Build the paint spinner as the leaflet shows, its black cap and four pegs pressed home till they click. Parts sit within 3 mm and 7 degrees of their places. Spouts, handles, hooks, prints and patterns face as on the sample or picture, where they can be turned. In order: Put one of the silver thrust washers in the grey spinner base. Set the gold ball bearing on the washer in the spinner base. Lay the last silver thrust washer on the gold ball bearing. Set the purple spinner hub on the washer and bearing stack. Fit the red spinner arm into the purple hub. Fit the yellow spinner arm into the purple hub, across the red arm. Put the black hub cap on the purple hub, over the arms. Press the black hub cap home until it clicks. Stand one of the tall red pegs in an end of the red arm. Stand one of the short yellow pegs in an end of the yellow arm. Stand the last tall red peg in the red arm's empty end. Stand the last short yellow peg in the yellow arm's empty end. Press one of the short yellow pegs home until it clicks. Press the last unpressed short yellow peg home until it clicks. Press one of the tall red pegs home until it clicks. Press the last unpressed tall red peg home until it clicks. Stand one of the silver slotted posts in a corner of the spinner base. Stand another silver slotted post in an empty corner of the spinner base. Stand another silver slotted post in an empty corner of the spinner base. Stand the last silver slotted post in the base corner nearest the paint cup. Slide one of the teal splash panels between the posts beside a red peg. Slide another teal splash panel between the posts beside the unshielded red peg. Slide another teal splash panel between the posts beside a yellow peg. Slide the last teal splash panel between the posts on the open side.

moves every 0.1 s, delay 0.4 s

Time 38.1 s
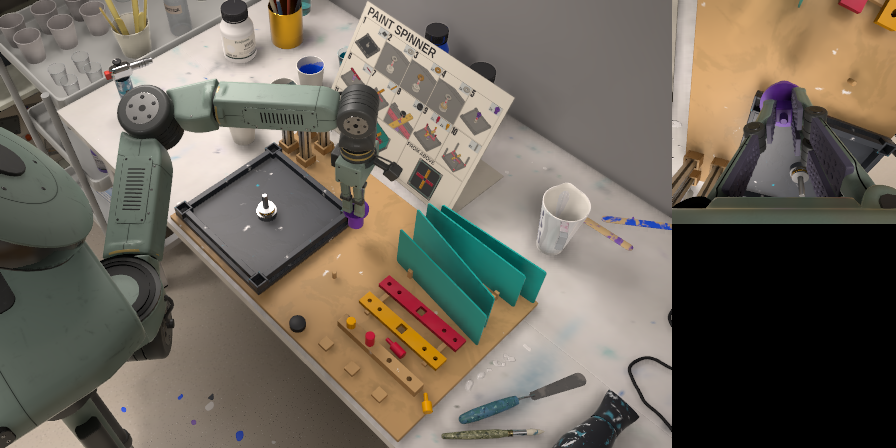C553 R509764462500600500455500411015e419712465

R447488516499512501500
R451493514499512501500
R459499512500510501500
R474506508500506501500
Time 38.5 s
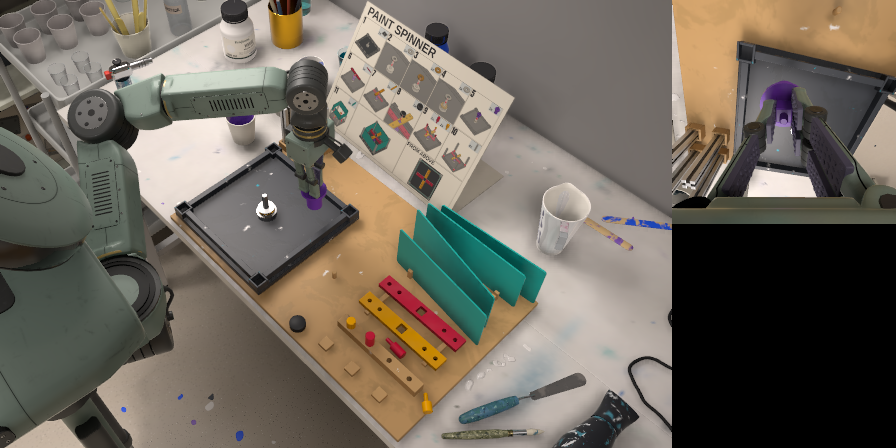C553 R487756468501600500441501419015e398712463

R487509504500503501500
R496508501
hold
hold
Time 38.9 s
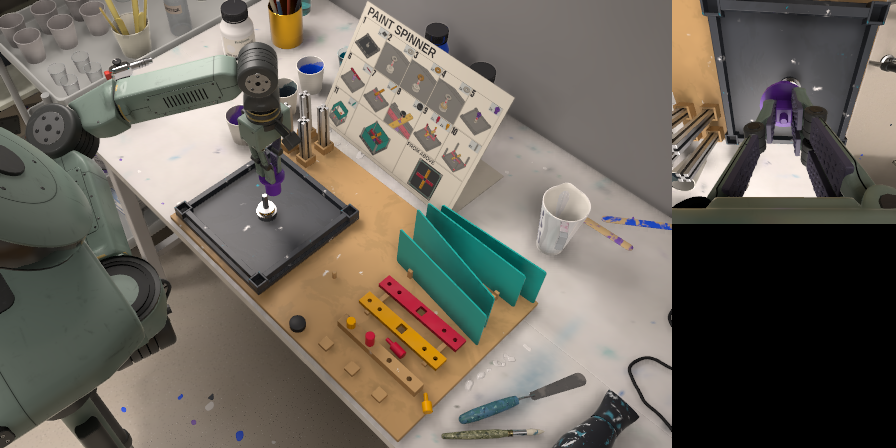C553 R467753473501600500429501430015e381716458

hold
R501503500
R501506500
R500507500
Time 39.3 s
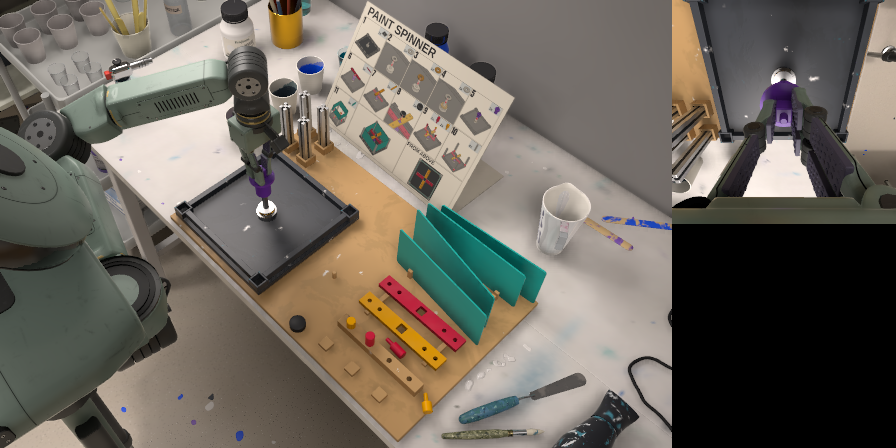C553 R464756474500600500427500431015e379718457

R500505500
R500505500
R500506500
R500509500
R500512500
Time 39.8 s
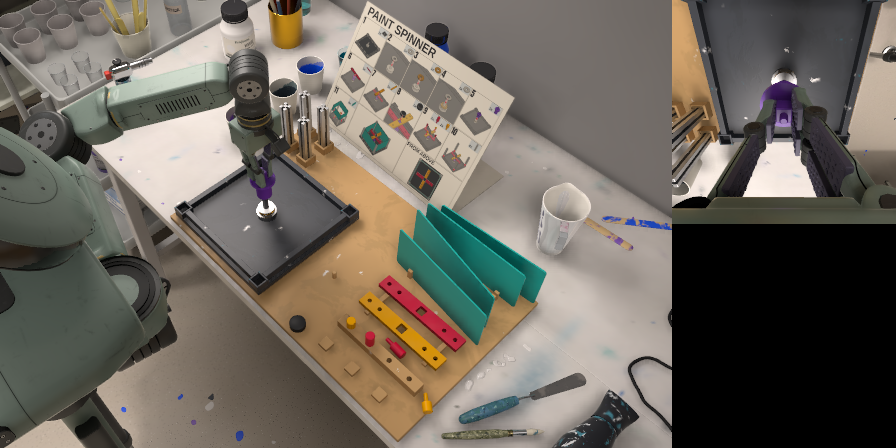C553 R464758474500600500427500432015e379719457

R500513500
R500514500
R500513500
R500513500
